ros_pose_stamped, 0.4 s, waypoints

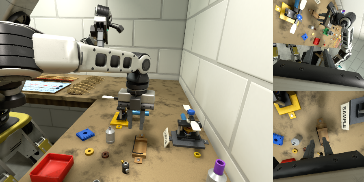R 533 -82 930, 0 0 -100, 100 -6 0, 26. L 374 96 1161, 12 -70 -71, 12 -70 71, 32. Base. Camera 553 -536 1210, -5 94 -33, 100 6 3
right_pose: {position: {x: 0.5327, y: -0.0817, z: 0.9296}, orientation: {x: -0.729, y: -0.684, z: 0.000, w: 0.002}}
right_gripper: {position: 0.0264}
left_pose: {position: {x: 0.3737, y: 0.0959, z: 1.1614}, orientation: {x: 0.921, y: 0.079, z: 0.034, w: 0.381}}
left_gripper: {position: 0.0315}
base: {forward: 0.0000, left: 0.0000, turn_left: 0.000}

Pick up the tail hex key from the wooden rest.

right_pose: {position: {x: 0.5306, y: -0.0808, z: 0.8671}, orientation: {x: -0.730, y: -0.684, z: -0.002, w: 0.001}}
left_pose: {position: {x: 0.3739, y: 0.0960, z: 1.1612}, orientation: {x: 0.921, y: 0.080, z: 0.032, w: 0.379}}
